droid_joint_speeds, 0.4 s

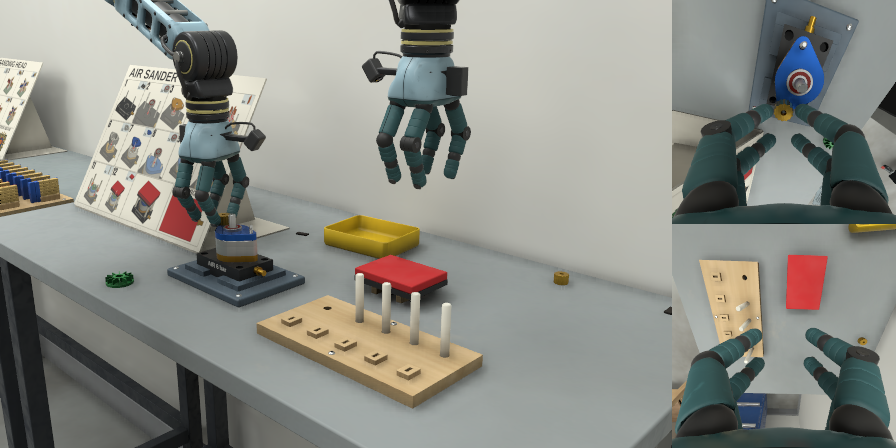R joints 86 62 -109 111 -100 70 -131, 424 -262 1069, 0 0 -100, 100 5 0, 44, tips 18 -30 131, 19 30 131, -19 31 131, -19 -31 131. L joints 72 24 -114 106 -117 67 -72, 336 51 972, 0 1 -100, -96 -27 0, 22, tips 19 19 131, 19 -19 131, -19 -17 130, -19 16 130. Torso joints 931. Base. Camera -238 -785 1258, 67 68 -29, 71 -70 -1

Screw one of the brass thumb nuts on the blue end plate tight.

[0.00, 0.00, 0.00, 0.00, 0.00, 0.00, 0.00, 0.60, 0.000, 0.000, 0.000, 0.000, 0.000, 0.000, 0.000, 0.000, 0.000, 0.000, 0.000, 0.000, -0.07, 0.00, 0.06, 0.00, -0.05, 0.06, 0.45, 0.98, 0.000, -0.015, -0.001, 0.000, 0.016, -0.002, 0.000, 0.014, -0.002, 0.000, -0.013, -0.002, 0.000, 0.000, 0.000, 0.000]
